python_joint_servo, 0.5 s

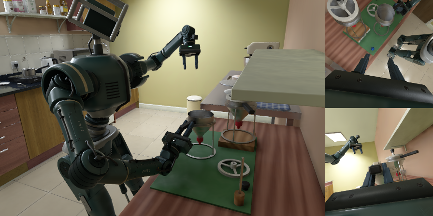R joints 53 32 -97 96 51 51 3, 408 55 177, 23 84 50, 97 -26 -1, 20. L joints 104 98 -66 108 124 -107 -40, 303 415 363, 21 -43 -88, -90 -44 0, 52. Torso joints 407. Base. Camera 669 -773 533, -40 86 -31, 91 41 -3
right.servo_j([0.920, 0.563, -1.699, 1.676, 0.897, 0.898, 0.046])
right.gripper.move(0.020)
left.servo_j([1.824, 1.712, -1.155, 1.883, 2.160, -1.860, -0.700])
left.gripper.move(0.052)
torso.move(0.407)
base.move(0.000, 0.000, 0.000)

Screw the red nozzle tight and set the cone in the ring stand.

right.servo_j([0.920, 0.563, -1.699, 1.677, 0.897, 0.897, 0.046])
right.gripper.move(0.050)
